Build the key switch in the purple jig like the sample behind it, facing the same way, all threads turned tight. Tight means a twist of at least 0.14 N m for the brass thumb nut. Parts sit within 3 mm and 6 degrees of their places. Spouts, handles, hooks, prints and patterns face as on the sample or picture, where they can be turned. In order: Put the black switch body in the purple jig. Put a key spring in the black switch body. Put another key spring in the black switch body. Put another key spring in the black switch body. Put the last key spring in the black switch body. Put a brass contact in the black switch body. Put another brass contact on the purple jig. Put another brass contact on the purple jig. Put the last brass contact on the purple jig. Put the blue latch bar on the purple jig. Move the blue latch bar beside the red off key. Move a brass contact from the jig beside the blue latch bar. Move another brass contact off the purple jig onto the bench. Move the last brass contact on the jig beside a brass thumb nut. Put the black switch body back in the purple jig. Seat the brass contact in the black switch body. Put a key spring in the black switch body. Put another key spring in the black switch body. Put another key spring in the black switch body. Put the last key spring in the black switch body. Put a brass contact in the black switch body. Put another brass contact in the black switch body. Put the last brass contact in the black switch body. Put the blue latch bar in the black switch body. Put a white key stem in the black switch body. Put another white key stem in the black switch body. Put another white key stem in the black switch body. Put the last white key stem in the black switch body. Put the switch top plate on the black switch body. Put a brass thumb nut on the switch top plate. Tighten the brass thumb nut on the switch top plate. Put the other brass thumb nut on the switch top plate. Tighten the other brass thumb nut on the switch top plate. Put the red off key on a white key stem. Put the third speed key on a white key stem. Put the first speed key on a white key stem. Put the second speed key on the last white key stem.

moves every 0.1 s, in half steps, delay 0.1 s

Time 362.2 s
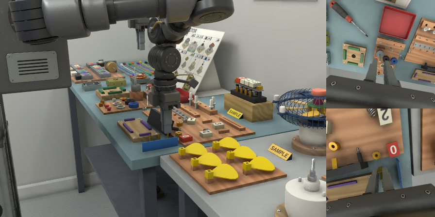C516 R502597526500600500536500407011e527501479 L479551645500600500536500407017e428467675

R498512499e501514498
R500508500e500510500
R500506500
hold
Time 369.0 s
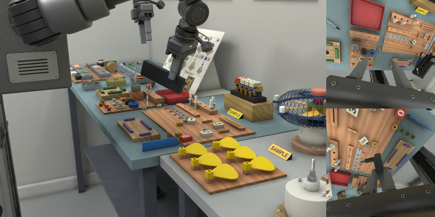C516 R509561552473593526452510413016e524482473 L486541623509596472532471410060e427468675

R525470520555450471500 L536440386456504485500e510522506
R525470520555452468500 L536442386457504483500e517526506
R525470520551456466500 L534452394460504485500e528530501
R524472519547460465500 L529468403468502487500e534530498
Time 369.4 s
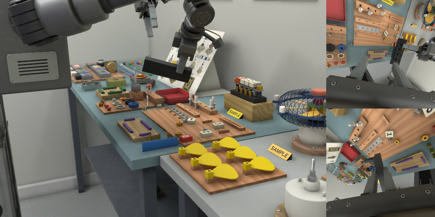C516 R514556557477583551489550414016e524486459 L493529601516583446525444421060e429471676

R518478513537470471500 L526498420477502491500e538522491
R511484509526480481500 L520522433487500494500e544520485
R504492505512490491500 L517542442494500499500e551522482
L516550447e553522478
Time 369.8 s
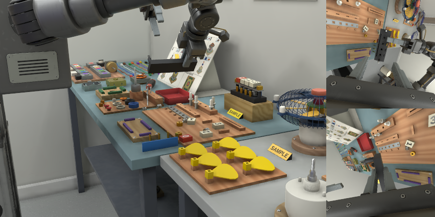C516 R518551560480572567519570431016e524490451 L499527584520572433520430431060e437475674

L515552453
L513548456
R500498500502500501500 L509536466
L507524476
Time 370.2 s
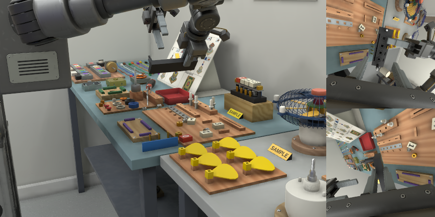C516 R518551560480571567521570432016e524491451 L502537574520571433520430432060e447479669

L503510488
R498500499 L500504496
hold
hold
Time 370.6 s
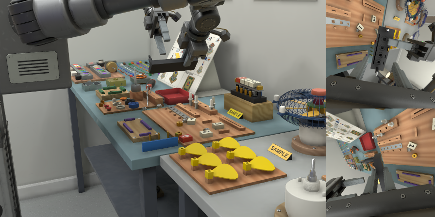C516 R518551560479570568520571433016e524491451 L503541570520571433520430432060e451481668

hold
L501506494
L504514486
L507524476
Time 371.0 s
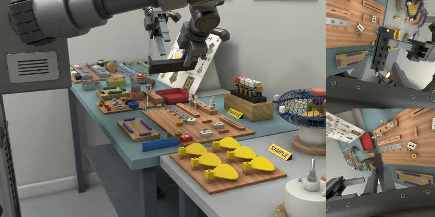C516 R518551560479571568520571432016e524491451 L503541570520571433520430432060e451481667

R500498500 L510532469
L510536464500498500500
L509536466
L509532470
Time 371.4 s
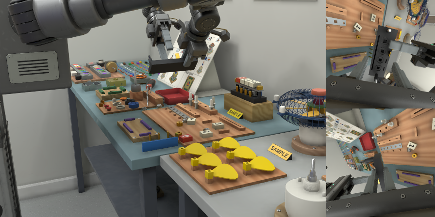C516 R518551560479571568520571432016e524491451 L505548564521571433521430432060e457485664

L507526476
L506518483
L503512488
hold
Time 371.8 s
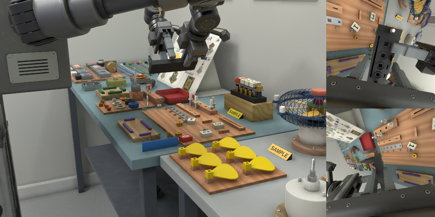C516 R518551560479571568520571432016e524491451 L506553559521571433521430432060e462488660

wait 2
L500500500500500500460
L500500500500500500460
L498500499500500500460
L498498499500500500460e499490497
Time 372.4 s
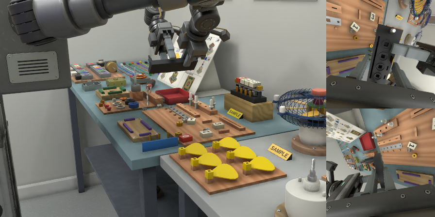C516 R518551560479571568520571432016e524491451 L506553559521571433521430432058e463489659

L497500501500500500490
L500500500500500500490
L500500500500500500490
hold
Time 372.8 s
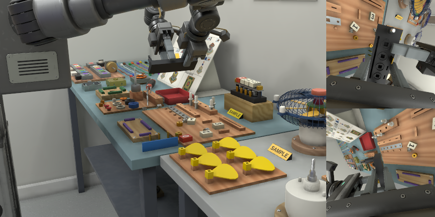C516 R518551560479571568520571432016e524491451 L506553558521571433521429432050e463488659

hold
hold
hold
R498500499500500500510
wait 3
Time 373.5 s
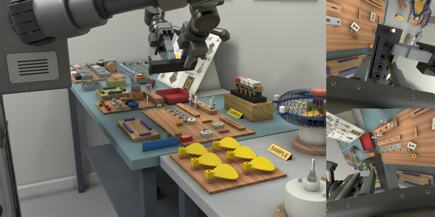C516 R518551560479571568520571432026e524491451 L506553559521571433521429432050e463488659

R500494496
R503486488
R508472475
R512458461e483472462
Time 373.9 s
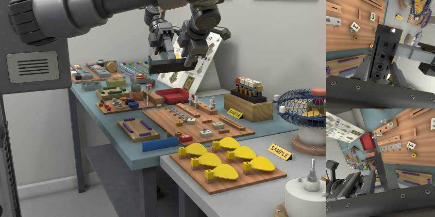C516 R518549558479571568520571432026e523491449 L507553559521571433521429432050e463488659

R515446448e476462450
R515442444e474466447
R513450452
R509464466
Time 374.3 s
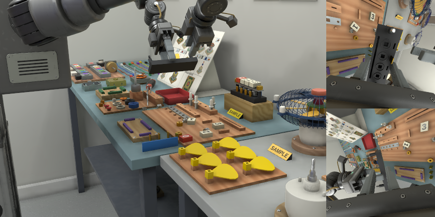C516 R522539548480570568520571433026e519485440 L506553558521571433521429432050e463488659

R505478480 L499498502
hold
hold
hold
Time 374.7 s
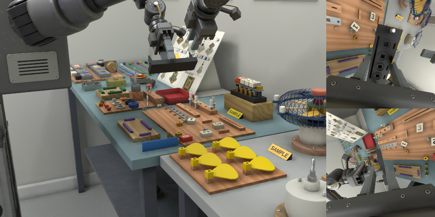C516 R523535544479571568520571432026e517483436 L506553559521571433521429432050e463488659

R500500500
R501500498498500499500 L500498500503502499500
R503504483489500495500 L496494500508504498500
R504512463476500493500 L489490498518510497500
R508522430456500487500 L476490497539526493500
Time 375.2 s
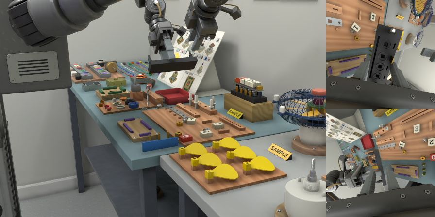C516 R523536543481574564522567429026e517481436 L506553559520573435519432429050e463486658

R510530399439500481500 L463492496562542491500
R513530379429500478500e476412546 L452498494578558491500
R516530369427500477500e475416553 L447506495585568495500
R516528369437500480500 L445524494574574501500
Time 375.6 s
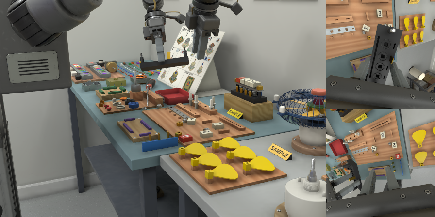C516 R525542523491595529528531409026e513469441 L498552558509594467489468406050e468468640

R517526372450500486500 L448548494559576503500e525460344
R516526378470500491500 L448578489534576502500e531506388
R514526385486500496500 L451602484516576500500
R510526391 L452614483504574500500
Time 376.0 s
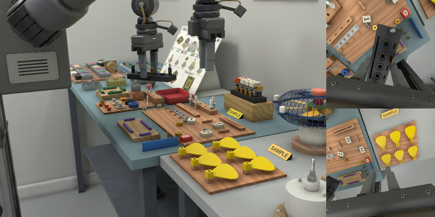C516 R528547498500600502529502404026e510461442 L488564556501600499442500419050e474458609

R509524400 L453616481500570500500
R507518423 L459610482500560500500
R505512449e484510465 L466598486500550500500
R501506475 L477570491500534500500
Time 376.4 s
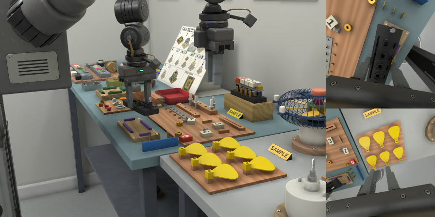C516 R530551480500600501529501404026e505467427 L479586553500600501412501453050e483474599

L486546496497520501500e517556499
L496520500e510540511
L497506501
hold
